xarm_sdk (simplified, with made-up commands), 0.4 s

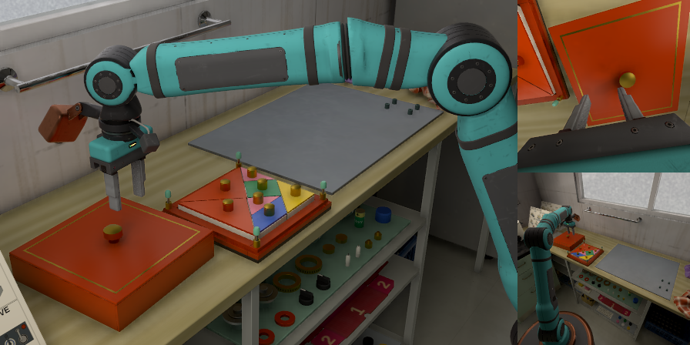R 755 387 925, 0 0 -100, -3 100 0, 50. Base. Camera -25 1103 1507, 51 -73 -46, -82 -57 1
arm.set_servo_cartesian([755.0, 387.3, 924.9, -179.9, 0.1, -178.1])
arm.set_gripper_position(385)
base.move(0.0, 0.0, 0.0)

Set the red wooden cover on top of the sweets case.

arm.set_servo_cartesian([745.4, 436.4, 912.0, -180.3, -0.2, -177.3])
base.move(-0.1, 0.2, 0.0)
